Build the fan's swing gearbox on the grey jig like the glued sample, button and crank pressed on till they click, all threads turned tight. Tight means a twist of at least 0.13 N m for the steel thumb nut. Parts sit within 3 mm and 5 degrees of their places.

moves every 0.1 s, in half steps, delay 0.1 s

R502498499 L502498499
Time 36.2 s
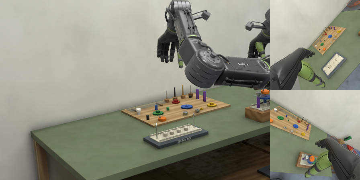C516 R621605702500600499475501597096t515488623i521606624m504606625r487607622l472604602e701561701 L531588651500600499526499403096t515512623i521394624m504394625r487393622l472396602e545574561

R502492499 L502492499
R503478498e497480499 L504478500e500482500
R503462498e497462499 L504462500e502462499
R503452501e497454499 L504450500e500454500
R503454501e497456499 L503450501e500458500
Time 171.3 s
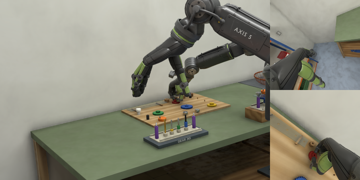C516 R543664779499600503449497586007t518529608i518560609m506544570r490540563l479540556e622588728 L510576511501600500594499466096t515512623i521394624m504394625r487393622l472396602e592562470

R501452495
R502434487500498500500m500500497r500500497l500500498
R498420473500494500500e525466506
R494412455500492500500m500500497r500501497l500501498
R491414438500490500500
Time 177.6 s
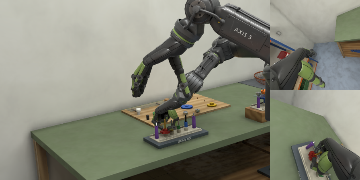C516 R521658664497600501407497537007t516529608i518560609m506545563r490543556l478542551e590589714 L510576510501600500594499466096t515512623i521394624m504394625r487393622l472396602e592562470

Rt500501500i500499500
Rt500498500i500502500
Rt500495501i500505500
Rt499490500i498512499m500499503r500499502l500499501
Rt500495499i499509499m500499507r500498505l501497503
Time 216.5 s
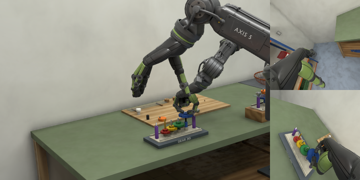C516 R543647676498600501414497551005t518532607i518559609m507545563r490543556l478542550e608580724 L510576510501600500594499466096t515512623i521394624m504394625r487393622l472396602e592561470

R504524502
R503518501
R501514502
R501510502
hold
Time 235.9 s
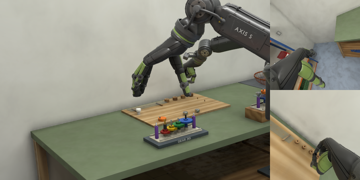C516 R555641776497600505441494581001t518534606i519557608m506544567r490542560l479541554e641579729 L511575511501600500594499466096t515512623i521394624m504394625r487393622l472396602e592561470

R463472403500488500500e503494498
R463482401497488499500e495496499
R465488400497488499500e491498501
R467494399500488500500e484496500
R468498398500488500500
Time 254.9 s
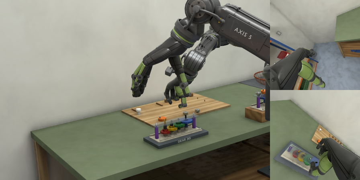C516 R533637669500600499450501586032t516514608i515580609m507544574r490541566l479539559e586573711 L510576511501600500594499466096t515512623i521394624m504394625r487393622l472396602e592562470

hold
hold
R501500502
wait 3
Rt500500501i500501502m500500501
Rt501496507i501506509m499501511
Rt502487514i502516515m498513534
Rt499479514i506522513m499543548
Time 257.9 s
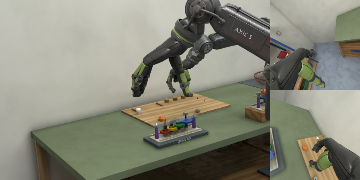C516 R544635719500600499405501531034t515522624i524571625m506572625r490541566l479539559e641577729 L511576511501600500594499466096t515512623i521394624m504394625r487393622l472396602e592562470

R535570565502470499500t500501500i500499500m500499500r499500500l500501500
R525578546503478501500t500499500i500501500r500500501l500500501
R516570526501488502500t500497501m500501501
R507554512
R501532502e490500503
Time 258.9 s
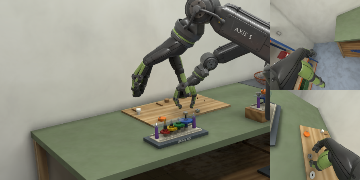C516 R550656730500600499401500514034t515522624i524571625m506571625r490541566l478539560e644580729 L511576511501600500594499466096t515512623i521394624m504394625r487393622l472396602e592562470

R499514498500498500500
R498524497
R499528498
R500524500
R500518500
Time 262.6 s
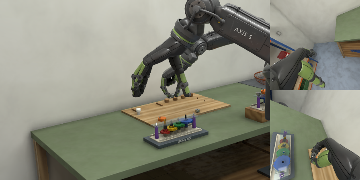C516 R530631691501600499401501513013t516532625i524562625m507560626r490542556l478541551e617572727 L510576511501600500594499466096t515512623i521394624m504394625r487393622l472396602e592562470

R454498409500498500500
R455498410t499509497
R457500409
R461506416e419498455
R467518429e433500459
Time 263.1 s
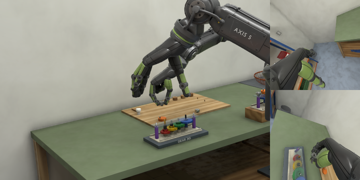C516 R517632666501600500401501512013t515532624i523562625m506560626r490543556l478542551e593570717 L510576510501600500594499466096t515512623i521394624m504394625r487393622l472396602e592562470

R478528452
R491532477498498501500
R500526496
hold
R504500502
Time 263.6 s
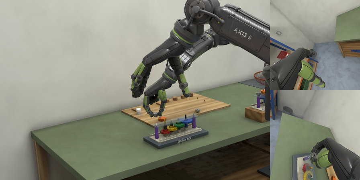C516 R513639658501600499401501511013t515532624i523562625m506560626r490543556l478542551e587573712 L510576511501600500594499466096t515512623i521394624m504394625r487393622l472396602e592561470

hold
hold
R503508501
R503516501
R503522501
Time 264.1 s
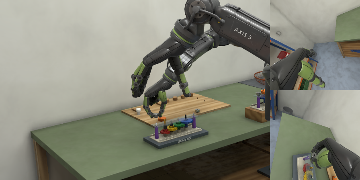C516 R513641658501600499401501511013t515532624i523562625m506560626r490543556l478542551e586575712 L510576510501600500594499466096t515512623i521394624m504394625r487393622l472396602e592561470

R503520501
R503516501
R503512501
hold
hold
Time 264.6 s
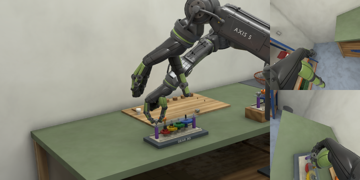C516 R513645658501600499401501511013t515532624i523562625m506560626r490543556l478542551e586577712 L510576510501600500594499466096t515512623i521394624m504394625r487393622l472396602e592561470

hold
hold
Rt500510498m500493497
R503496501
Ri500495498
Rt500511497
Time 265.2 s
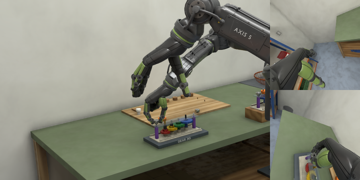C516 R513645657501600499401501511013t515532625i524561625m506560626r490543556l478542551e586577712 L510576511501600500594499466096t515512623i521394624m504394625r487393622l472396602e592561470

hold
Rt500512496i499496499m500493497
hold
R503502501
R503506501500506500500m500492496
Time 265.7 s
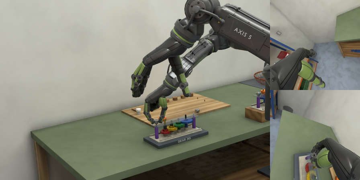C516 R513645657501600499401501511013t515532624i524561625m506560626r490543556l478542551e586577712 L510576510501600500594499466096t515512623i521394624m504394625r487393622l472396602e592561470

R503504501500526500500i499495498
R504500500500548500500t500513496e472502477
R504498500500558500500
R503498501500562500500
R503498501500562500500
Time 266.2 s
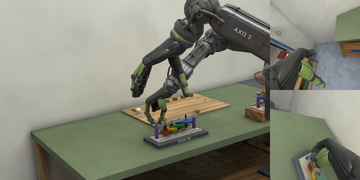C516 R513646658501600499413501550013t514533624i524561625m506560625r490543556l478542551e579579706 L510576510501600500594499466096t515512623i521394624m504394625r487393622l472396602e592561470

R503498501502560499500e461504458
R503498501502550499500
R501498502500540500500
R502498503499524498500
Rt502513496i499495499
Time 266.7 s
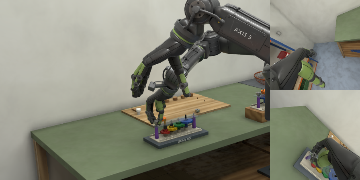C516 R513646658501600499441501581013t514533624i524561625m506560625r490543556l478542551e572581698 L510576510501600500594499466096t515512623i521394624m504394625r487393622l472396602e592561470

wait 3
Rt501509497i499497499m500493497
R502498503
hold
Rt501510498m499494498
hold
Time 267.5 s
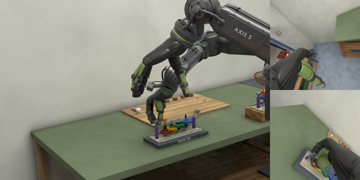C516 R513646658502600499441502581013t516531624i524561625m507560625r490543556l478542551e572581698 L510576510501600500594499466096t515512623i521394624m504394625r487393622l472396602e592561470

hold
R502498503t500505499i500499500m500497499
R500498504t500500499i500499500m501500500
R498498508t500498500i500502500m501502500
R496498509t500496500i500505500m500505500
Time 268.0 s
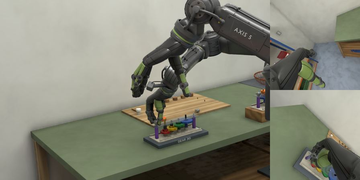C516 R513646658502600499441502581015t516529625i524561625m506559625r490543556l478542551e572581698 L510576510501600500594499466096t515512623i521394624m504394625r487393622l472396602e592561470

Rt500493499i500510500m500512500r500499502l500499501
Rt499494499m500510500r500497503l501498505
Rt499495499r500498506l500499504
Rt499499500r500499504l501498504
Rt500501500r500500503l500499505
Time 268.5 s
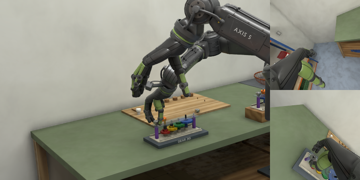C516 R512646659502600499441502581035t515520624i524570625m507571625r490540560l478540555e572581698 L510576511501600500594499466096t515512623i521394624m504394625r487393622l472396602e592561470

Rr500500502
R503498498r500500502
R503498498i500501500r500500502
Rr500500502
Rr500500502
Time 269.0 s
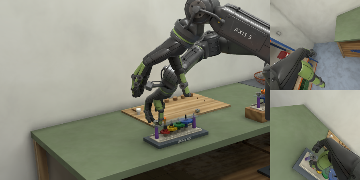C516 R512646659502600499441502581034t515522624i524571625m507571625r490540565l478539559e572581698 L510576510501600500594499466096t515512623i521394624m504394625r487393622l472396602e592561470

hold
Rr500500501
R492498502
R475498506
R469498514
R472496524t500502500
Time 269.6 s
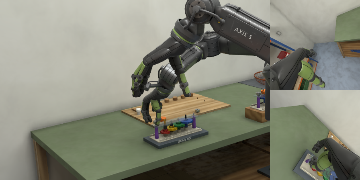C516 R508646660502600499441502581037t516519625i524572625m507571625r490540566l478539559e571581697 L510576510501600500594499466096t515512623i521394624m504394625r487393622l472396602e592561470

R486498534501500502500t499504500e504490507
R501498541t498506499e513488518
R519498535t497507499e519496524
R535500519t494504499
R539500500t494501500
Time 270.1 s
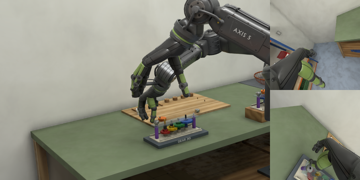C516 R508646667501600499441501581030t516526624i524572625m507571625r490540566l478539559e575580701 L510576511501600500594499466096t515512623i521394624m504394625r487393622l472396602e592561470

R533498480t497499500
R518498468t499497501
R502498464t501496501
R486498473t503496501
R473498486t506497501
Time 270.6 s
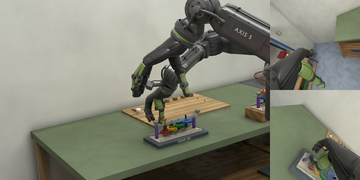C516 R511646660501600500441501581034t509522624i524572625m507571625r490540566l478539559e573581699 L510576510501600500594499466096t515512623i521394624m504394625r487393622l472396602e592561470

R467498504t507500500
R469496521t507503500
R481496535t505506499
R499498540t502507499e513490518
R518498534t499506499
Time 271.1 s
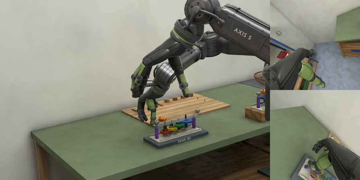C516 R505646664501600499441501581035t521521624i524572625m507571625r490540566l478539559e572581698 L510576510501600500594499466096t515512623i521394624m504394625r487393622l472396602e592561470

R533498520t496504499
R539498502t494501500
R536500483t493497500
R521500469t494493501
R505500462t496490502
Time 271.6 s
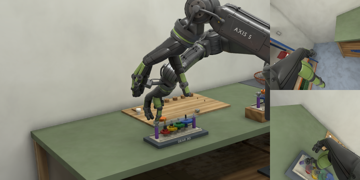C516 R512646664501600500441501581026t513530622i524572625m507571625r490540566l478539559e575580701 L511575511501600500594499466096t515512623i521394624m504394625r487393622l472396602e592561470

R488500468t500489502
R473498482t504491502
R466498502t506496501
R470498523t506500501
R484498535t504504500
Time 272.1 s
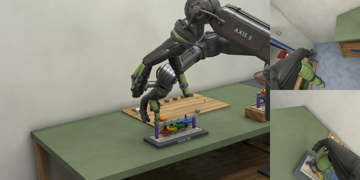C516 R505646662501600499441501581042t517514625i524572625m507571625r490540566l478539559e571581697 L510576510501600500594499466096t515512623i521394624m504394625r487393622l472396602e592562470

R503498540t501506500e513492518
R520498533t498508499
R534498522t493509499
R540498504t491506499
R539500483t489500499
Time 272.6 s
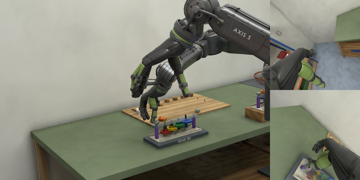C516 R510646666501600499441501581026t518530623i524572625m507571625r490540566l478539559e575580702 L510576511501600500594499466096t515512623i521394624m504394625r487393622l472396602e592561470

R525500468t492496500
R506500459t494492501
R487500466t498491501
R473498482t503493501
R468498501t507496501
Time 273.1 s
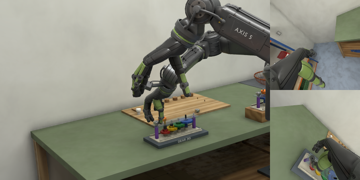C516 R509646659501600500441501581040t507516624i524572625m507571625r490540566l478539559e572581698 L510576510501600500594499466096t515512623i521394624m504394625r487393622l472396602e592562470

R470498520t509501501e498496497
R483498534t508506501e504490507
R500498542t505510500
R519498535t500512499
R534498522t495511499
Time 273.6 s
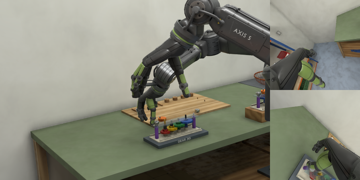C516 R506646666501600499441501581036t525520625i524572625m507571625r490540566l478539559e573580700 L510576510501600500594499466096t515512623i521394624m504394625r487393622l472396602e592562470

R540498504
R535500481t492501500
R523500468t494497500
R504500460t496494501
R495498465t500491501
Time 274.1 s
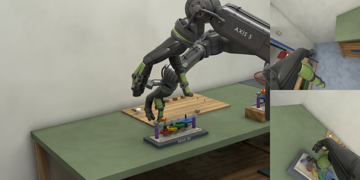C516 R513646662501600500441501581026t509530623i524572625m507571625r490540566l478539559e574581700 L511575511501600500594499466096t515512623i521394624m504394625r487393622l472396602e592562470

R498498478t504491501
R503498489t506494501
Rt504498500
Rt502501500
hold
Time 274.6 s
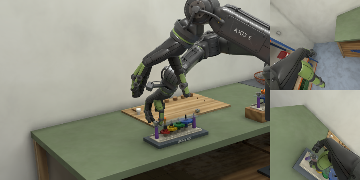C516 R512646659501600500441501581035t515521624i524572625m507571625r490540566l478539559e572581698 L510576510501600500594499466096t515512623i521394624m504394625r487393622l472396602e592562470

hold
hold
hold
R501498502
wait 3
R483498503
